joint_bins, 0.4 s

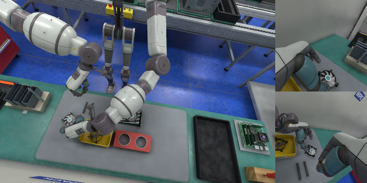R joints 103 31 -109 115 57 -97 131, 617 -74 189, 0 0 -100, 72 -69 0, 0, tips 21 43 153, 24 72 155, 9 56 79. L joints 63 17 -58 61 97 -53 -4, 765 -112 82, -43 -55 -72, -79 61 0, 49, tips 22 -10 153, 22 -106 155, 9 -54 93. Torso joints 556. Camera 941 196 888, -49 4 -87, -13 98 12

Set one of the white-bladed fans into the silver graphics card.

128 128 128 128 128 128 128 0 128 128 128 128 128 128 128 128 128 122 125 125 133 121 136 135 118 128 131 128 128 125 128 128 128 128 128
